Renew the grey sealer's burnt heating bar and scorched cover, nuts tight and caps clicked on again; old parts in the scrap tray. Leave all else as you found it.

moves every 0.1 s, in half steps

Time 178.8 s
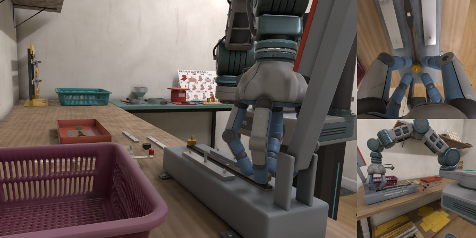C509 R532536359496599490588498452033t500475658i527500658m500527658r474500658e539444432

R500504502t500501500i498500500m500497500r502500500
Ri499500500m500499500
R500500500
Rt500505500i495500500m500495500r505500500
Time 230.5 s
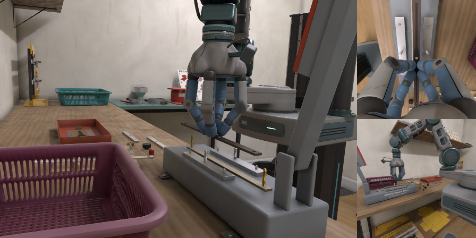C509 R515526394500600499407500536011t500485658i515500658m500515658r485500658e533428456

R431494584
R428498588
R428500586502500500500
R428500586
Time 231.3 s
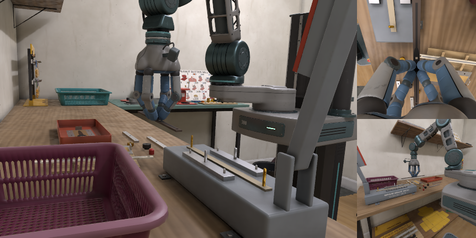C509 R484525432500600500407500536011t500485658i515500658m500515658r485500658e525425480

R428500586e475504546
R428500588
R428500588
R429500584
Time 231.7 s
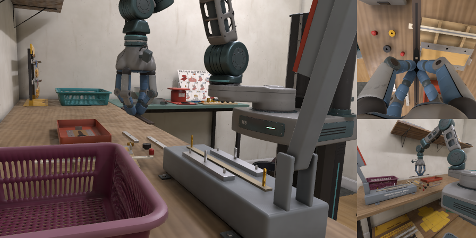C509 R468525451500600500407500536011t500485658i515500658m500515658r485500658e519426489

R430500586
R430498588
R430500586
R428500586
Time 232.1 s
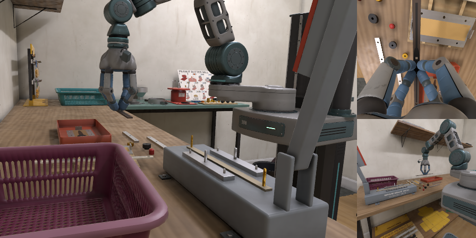C509 R455525467500600500407500536011t500485658i515500658m500515658r485500658e512428496

R428500586
R430500586
R430500586
R428500586
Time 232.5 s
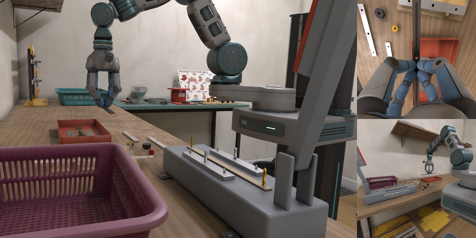C509 R438525488501600500407501536011t500485658i515500658m500515658r485500658e503433503

R430510586
R433522581
R444548567
R460568547e458550527
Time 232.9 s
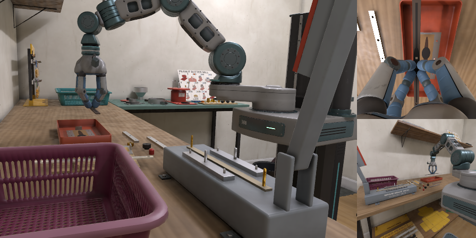C509 R424530506501600500407501536011t500485658i515500658m500515658r485500658e492442509

R477568526
R492552511
R498528498
hold
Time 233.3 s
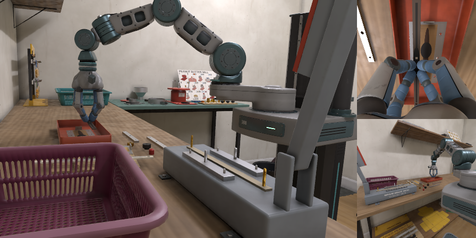C509 R421542509500600500407500536011t500485658i515500658m500515658r485500658e487449511

hold
hold
hold
R500520498
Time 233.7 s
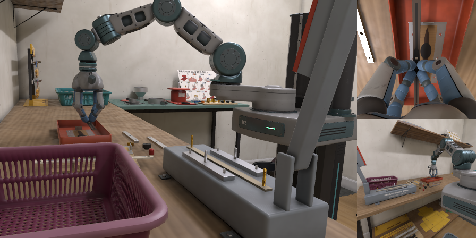C509 R421542509500600500407500536011t500485658i515500658m500515658r485500658e487448511

R501538496
R501540496
R500532498
R500524500
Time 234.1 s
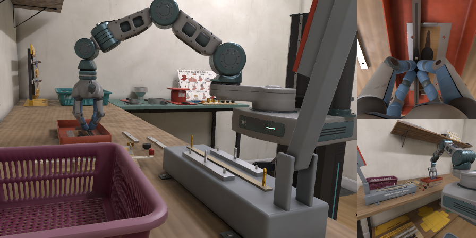C509 R421549509500600500407500536011t500485658i515500658m500515658r485500658e485451511

R500518500
R500510500
hold
R500500500
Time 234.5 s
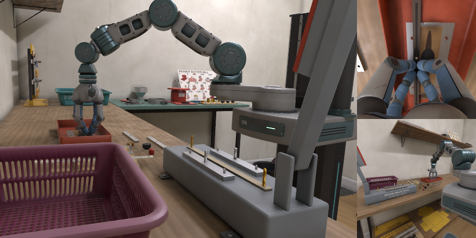C509 R421552509500600500407500536011t500485658i515500658m500515658r485500658e484453511

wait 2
Rt500508495i486500492m500488493r512500493
Rt500500498i498500497m500498497r501500497
Rt500494500i506500499m500506500r494500500
Rt500493500i507500499m500507500r493500500
